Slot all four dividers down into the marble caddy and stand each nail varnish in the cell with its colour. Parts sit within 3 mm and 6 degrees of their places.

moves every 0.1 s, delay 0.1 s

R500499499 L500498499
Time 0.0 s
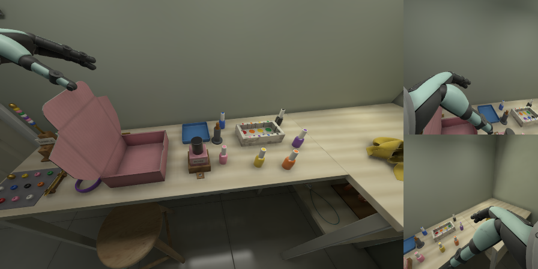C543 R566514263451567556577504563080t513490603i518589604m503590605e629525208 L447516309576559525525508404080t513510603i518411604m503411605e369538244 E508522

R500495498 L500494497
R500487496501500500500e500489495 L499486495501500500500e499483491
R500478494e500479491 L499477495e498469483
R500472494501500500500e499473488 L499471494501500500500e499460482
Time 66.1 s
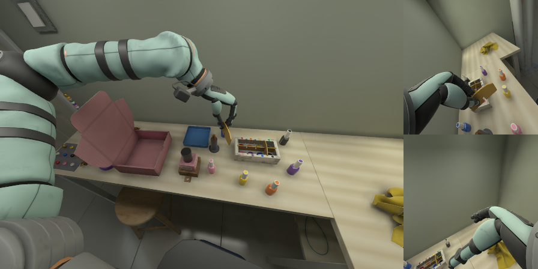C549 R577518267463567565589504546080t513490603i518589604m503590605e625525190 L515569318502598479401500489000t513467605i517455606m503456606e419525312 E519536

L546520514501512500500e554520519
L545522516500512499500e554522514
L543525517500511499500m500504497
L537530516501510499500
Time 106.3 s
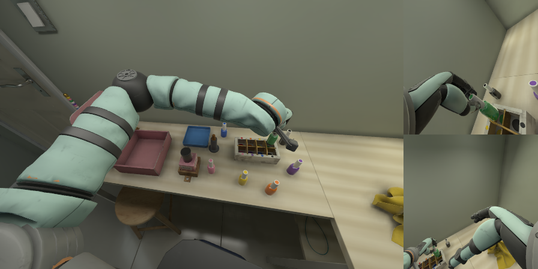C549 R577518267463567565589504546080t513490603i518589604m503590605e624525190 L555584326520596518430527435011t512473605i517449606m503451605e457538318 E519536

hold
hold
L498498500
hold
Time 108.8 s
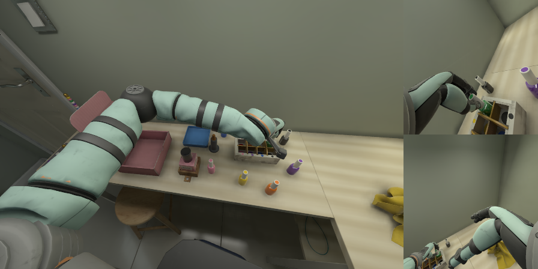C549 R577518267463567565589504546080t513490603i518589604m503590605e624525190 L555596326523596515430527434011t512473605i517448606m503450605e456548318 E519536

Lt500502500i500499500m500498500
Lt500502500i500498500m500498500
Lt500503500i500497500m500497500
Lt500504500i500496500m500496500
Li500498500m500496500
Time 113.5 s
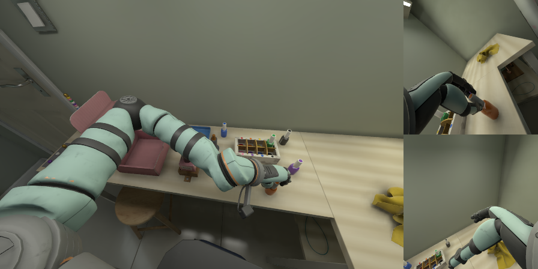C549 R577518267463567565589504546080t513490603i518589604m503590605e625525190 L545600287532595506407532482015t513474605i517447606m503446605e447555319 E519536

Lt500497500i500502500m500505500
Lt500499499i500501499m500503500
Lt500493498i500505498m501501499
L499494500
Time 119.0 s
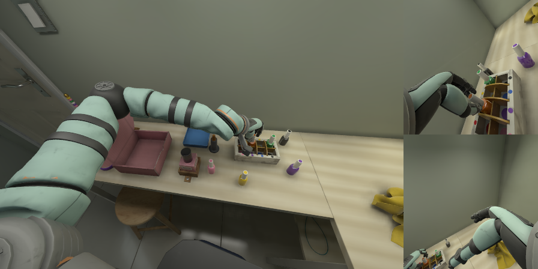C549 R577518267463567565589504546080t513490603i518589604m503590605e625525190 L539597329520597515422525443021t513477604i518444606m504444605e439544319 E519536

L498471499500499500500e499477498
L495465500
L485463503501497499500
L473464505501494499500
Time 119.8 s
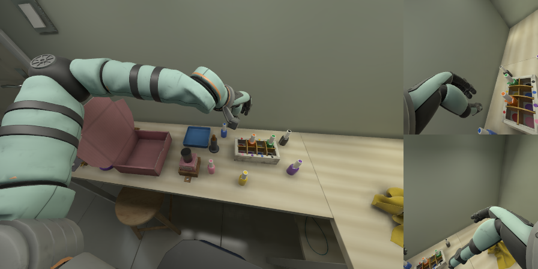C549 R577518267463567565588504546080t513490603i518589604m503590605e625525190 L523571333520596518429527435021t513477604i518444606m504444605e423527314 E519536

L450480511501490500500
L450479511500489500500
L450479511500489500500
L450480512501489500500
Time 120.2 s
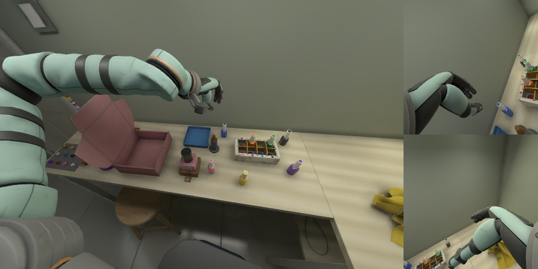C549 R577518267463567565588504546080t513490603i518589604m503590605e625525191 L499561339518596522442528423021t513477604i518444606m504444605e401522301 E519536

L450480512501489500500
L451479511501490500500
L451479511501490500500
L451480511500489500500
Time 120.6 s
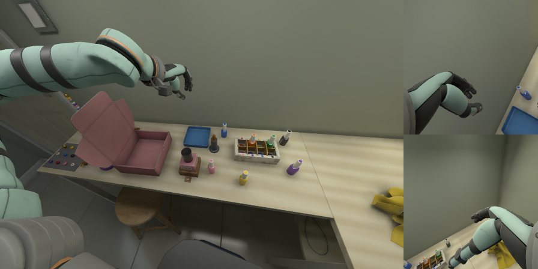C549 R577518267463567565588504546080t513490603i518589604m503590605e625525191 L477553344515595526455530416021t513477604i518444606m504444605e387521287 E519536

L451480511500489500500
L451480511501490501500
L452480511501490501500
L452479511501489500500
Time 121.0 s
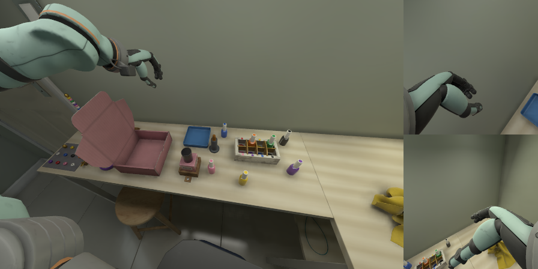C549 R577518267463567565588504546080t513490603i518589604m503590605e625525191 L455544349510595529469531410021t513477604i518444606m504444605e380522275 E519536

L451479511501489500500
L451480511501489500500
L451481511501489500500e494505488
L451484511501489501500
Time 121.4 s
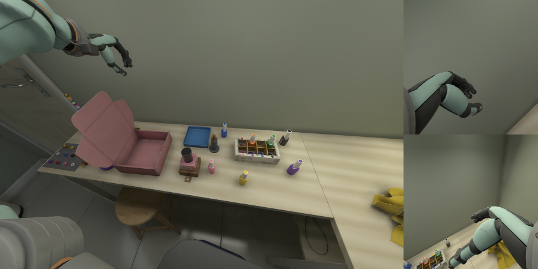C549 R577518267463567565588504546080t513490603i518589604m503590605e625525191 L433536355506595531485532406021t513477604i518444606m504444605e376523267 E519536

L450490512502489501500
L449496512502489500500
L451506511501489500500
L453515510501490501500
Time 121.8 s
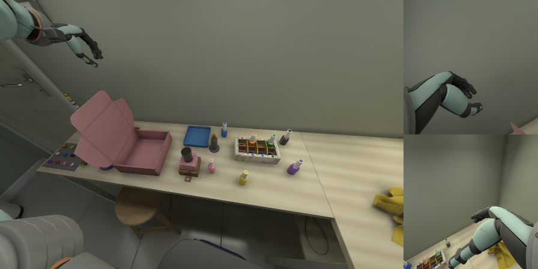C549 R577518267463567565588504546080t513490603i518589604m503590605e625525190 L411533360501594533500533406021t513477604i518444606m504444605e374524262 E519536

L455522510501490501500e496505492
L457526510501490501500e497506494
L458529509501491500500
L460532509501491500500
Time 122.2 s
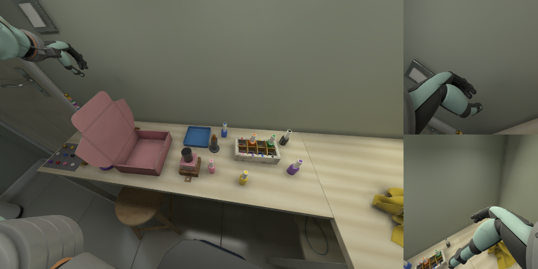C549 R577518267463567565588504546080t513490603i518589604m503590605e625525191 L391544365496594534514534407021t513477604i518444606m504444605e373526259 E519536

L465534508502492501500
L471538506501493501500
L481545503
L490549501501498500500
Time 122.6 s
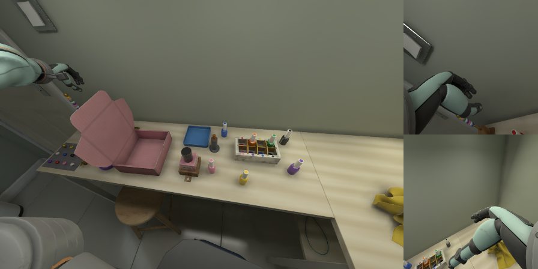C549 R577517267463567565588504546080t513490603i518589604m503590605e625525190 L376561368491594534524535409021t513477604i518444606m504444605e373526259 E519536

L495549500
L497548500500499500500
L498540500
L498531499
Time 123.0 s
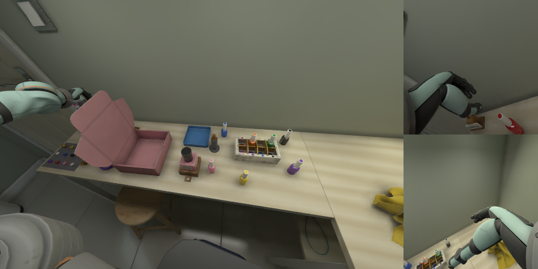C549 R577517267463567565588504546080t513490603i518589604m503590605e625525190 L373583369491593534525536410021t513477604i518444606m504444605e374526264 E519536

L499521499
L500512499
L500505499
hold
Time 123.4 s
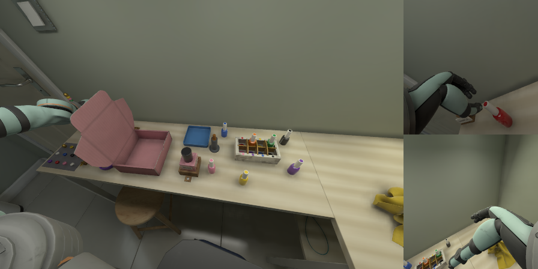C549 R577517267463567565589504546080t513490603i518589604m503590605e625525190 L373592369491593534525536410021t513477604i518444606m504444605e375527267 E519536

hold
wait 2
L501497499
hold
L501498499500499500500
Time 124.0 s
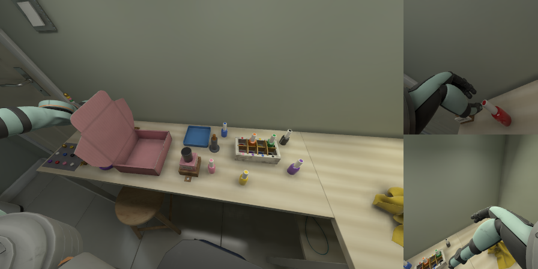C549 R577517267463567565589504546080t513490603i518589604m503590605e625525190 L373592369491593534525536410021t513477604i518444606m504444605e375527267 E519536

L501498499
hold
hold
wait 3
L503504498500501501500
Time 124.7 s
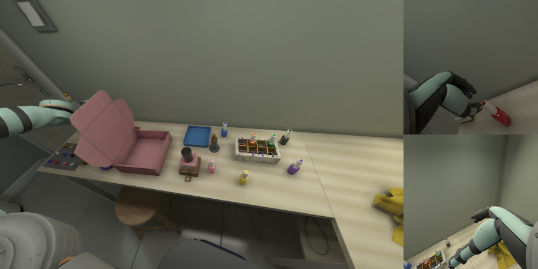C549 R577517267463567565589504546080t513490603i518589604m503590605e625525190 L373592369491593534526535410021t513477604i518444606m504444605e375527267 E519536

L505510498
L504513499
L502514499
L501510499
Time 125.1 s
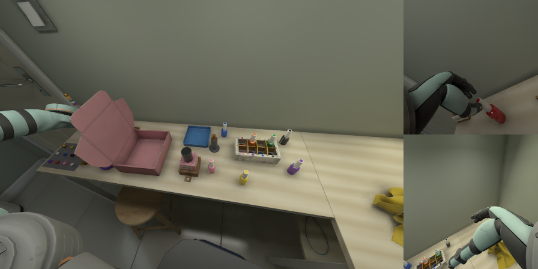C549 R577517267463567565589504546080t513490603i518589604m503590605e625525190 L374597369490593534525536410021t513477604i518444606m504444605e375528269 E519536

L501506498
L501502499
L500500499
hold
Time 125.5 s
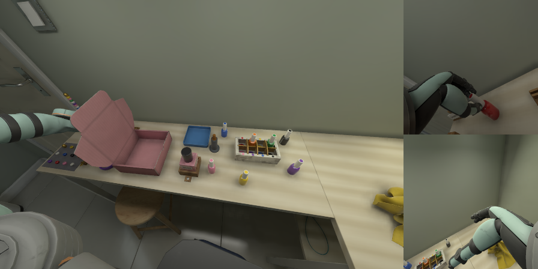C549 R577517267463567565589504546080t513490603i518589604m503590605e625525190 L375600369490593534525536410021t513477604i518444606m504444605e376528271 E519536

hold
Lt500498500i500505499m500503500
Lt500495500i500507499m500505500
Lm500505500
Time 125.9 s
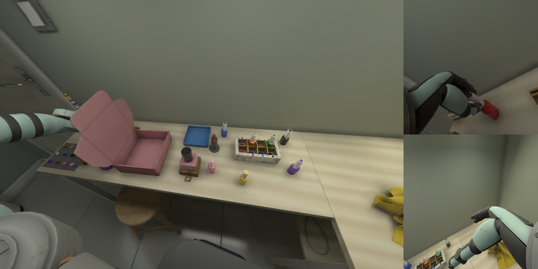C549 R577517267463567565589504546080t513490603i518589604m503590605e625525190 L374601369490593534525536410016t513476604i518448605m504447605e376528271 E519536

Li500505500m500505500
Lt500501500i499499500m500505500
Lm500505500
Lt500498500i500502500m500500499
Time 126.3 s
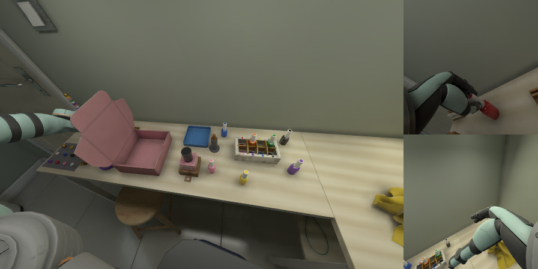C549 R577517267463567565589504546080t513490603i518589604m503590605e625525190 L374601369490593534525536410012t513475604i518449605m503452606e376528271 E519536

Lt500494499i500505499m500500499
L500496499
L501488499
L501478499m500501500
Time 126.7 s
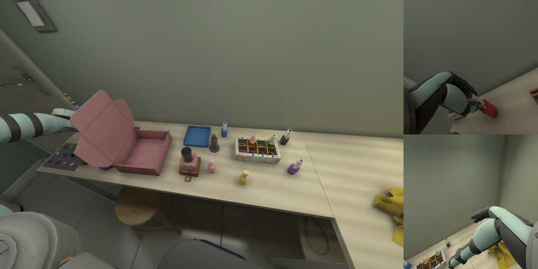C549 R577517267463567565589504546080t513490603i518589604m503590605e625525190 L375599369490593534525536410010t513474605i518450605m503451605e376528269 E519536

L501465498
L502454498
L503448498500501500500
L505445498500502500500
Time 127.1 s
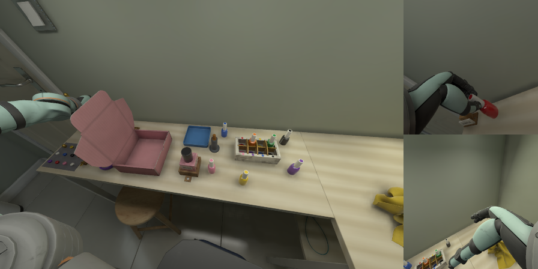C549 R577517267463567565589504546080t513490603i518589604m503590605e625525190 L375581369490593534525536410010t513474605i518451605m503451605e374526262 E519536

L507443497500503500500
L509444496500504500500
L517449494500507500500e498501494
L527453492499510500500
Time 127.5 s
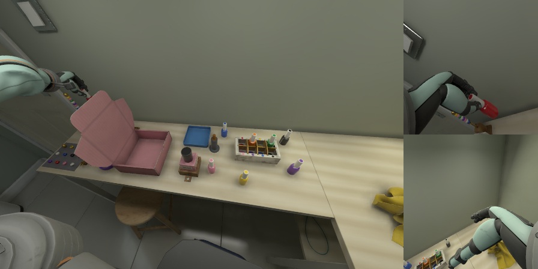C549 R577518267463567565589504546080t513490603i518589604m503590605e625525190 L380557367493594535518535408010t513474605i518451605m503451605e373525258 E519536

L533456491499511499500
L535458490499512499500
L536458490499512500500
L536458490499512500500
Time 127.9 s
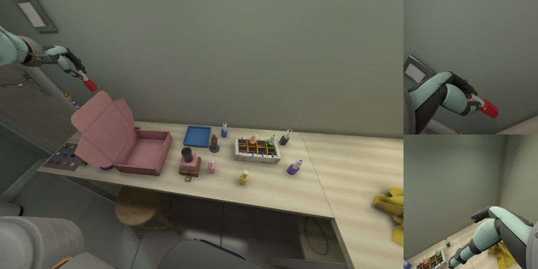C549 R577518267463567565589504546080t513490603i518589604m503590605e625525191 L393541364498594534504534406010t513474605i518451605m503451605e373524258 E519536

L537461490499512500500
L538466489499512500500
L544477488499512500500
L549490487499513500500
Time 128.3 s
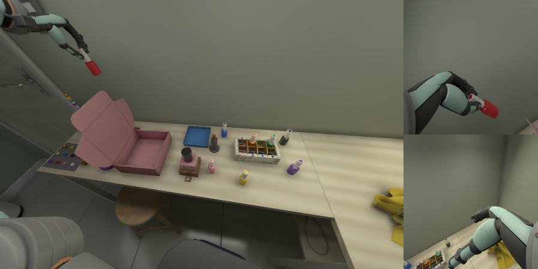C549 R577518267463567565589504546080t513490603i518589604m503590605e625525190 L413525359504595532484532407010t512474605i518451605m503451605e376523265 E519536

L551501486499513500500
L551509486499513499500
L550516487499512499500t502495498
L548521487498510500500
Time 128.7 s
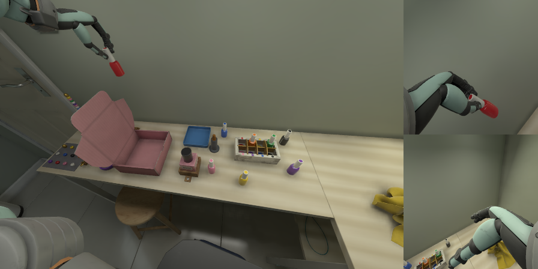C549 R577518267463567565589504546080t513490603i518589604m503590605e625525191 L436529354510595529467531411010t513474604i518451605m503451605e377522269 E519536

L548523487499510500500
L548522487499509500500
L548522487499508500500
L548522487499508500500
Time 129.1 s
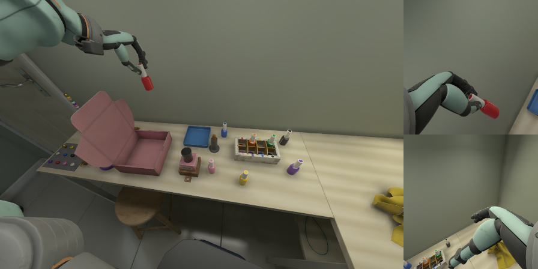C549 R577518267463567565589504546080t513490603i518589604m503590605e625525190 L457540348513596526455529416010t514474604i518450605m503451605e381522277 E519536

L549522487499507500500e517498527
L548521487500506500500e521498529
L548521487500506500500e524500531
L548522487499505499500
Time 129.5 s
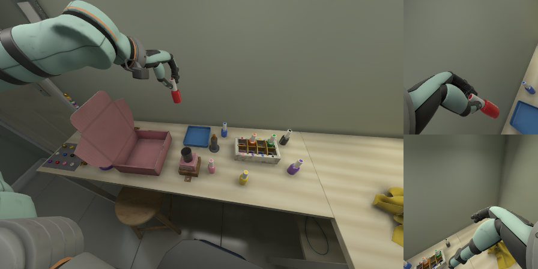C549 R577517267463567565589504546080t513490603i518589604m503590605e625525190 L479550343515596524447528420010t514474604i518450605m503451605e390521290 E519536

L548522487500505499500
L547522487500504500500
L548522486500503500500t500496499m500501499
L548521486500503500500
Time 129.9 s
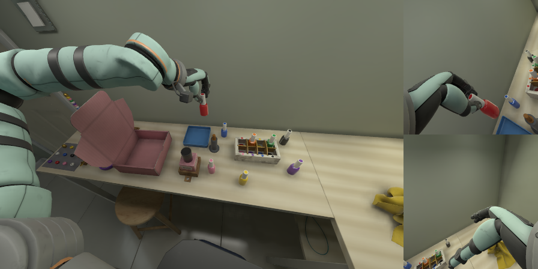C549 R577517267463567565589504546080t513490603i518589604m503590605e625525190 L501561338516596522442527423010t514474604i518450605m503452605e405523305 E519536

L547521487
L547522487500501499500
L545524487500501499500e549511518
L539525489e543515514
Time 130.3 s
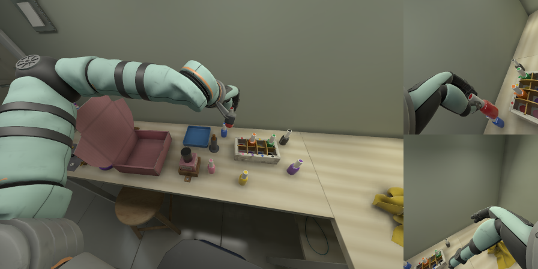C549 R577518267463567565589504546080t513490603i518589604m503590605e625525190 L522572332516596521440527424010t513474604i518450605m503452605e426528315 E519536

L527526492e531519510
L515527496e520518506
L505520498e510514503
L499513499
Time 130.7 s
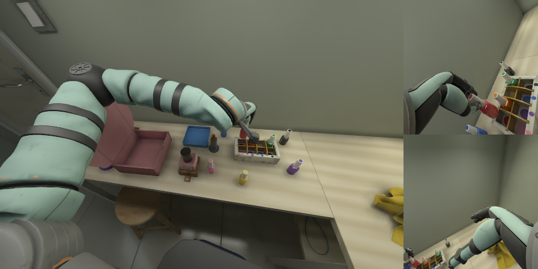C549 R577518267463567565589504546080t513490603i518589604m503590605e624525190 L530583330516596521440527424010t513474604i518451605m503452605e436535318 E519536

L498506499
L499501499500501500500
hold
hold
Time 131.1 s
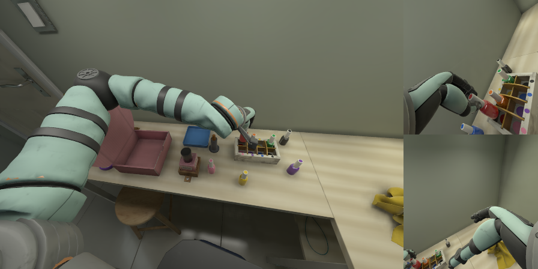C549 R577518267463567565589504546080t513490603i518589604m503590605e625525190 L531585330517596521440527425010t513474604i518451605m503452605e436537319 E519536

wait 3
L498498500
L497499500
hold
hold
